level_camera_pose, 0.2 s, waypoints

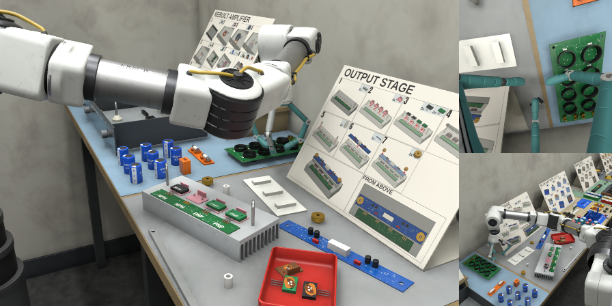R 116 436 1079, 3 100 0, 28 -1 96, 45, tips 0 -29 167, 25 14 167, -25 14 167. Base. Camera 1246, 0 36 93, 100 0 0
R529609520503600500528499596045t500500500i500500500m500500500 B500500500

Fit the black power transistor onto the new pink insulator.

R537612522503600500546499589045
